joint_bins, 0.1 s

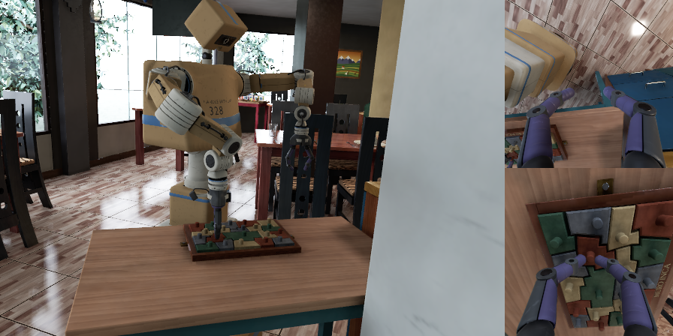R joints 80 50 -116 125 -64 -26 39, 251 -302 770, 1 1 -100, -53 85 0, 13, tips 0 -13 146, 0 17 147. L joints 102 40 -112 120 -73 -1 24, 331 270 879, 1 1 -100, 82 57 1, 45, tips 0 31 146, 0 -30 146. Torso joints 499. Base. Camera 797 -1315 1261, -38 89 -23, 91 41 5

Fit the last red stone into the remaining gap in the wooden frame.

137 129 131 135 120 136 136 86 128 122 129 128 133 129 128 128 128 128 128 128 128 91 128 128 128 128 128 128 128 128 128 128
